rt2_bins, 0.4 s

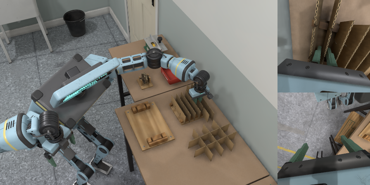R 312 -299 333, 0 0 -100, 0 100 0, 110. L 632 454 50, 0 0 -100, -62 -78 0, 18. Base. Camera 912 -611 1323, -37 56 -74, 86 51 -4

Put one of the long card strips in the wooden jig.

0 128 128 128 128 128 128 0 128 128 124 128 128 128 212 128 128 128
